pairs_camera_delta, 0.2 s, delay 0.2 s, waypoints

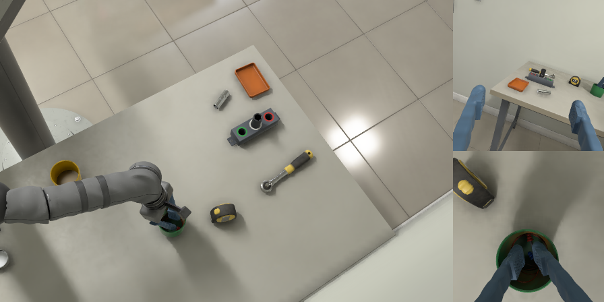R -151 193 1479, 18 48 86, -34 85 -40, 13. L -176 -533 1675, 69 71 -15, -69 57 -44, 124. Camera 1495, 10 -39 -92

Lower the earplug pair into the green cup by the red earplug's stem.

R: position x=-7 y=-18 z=-34
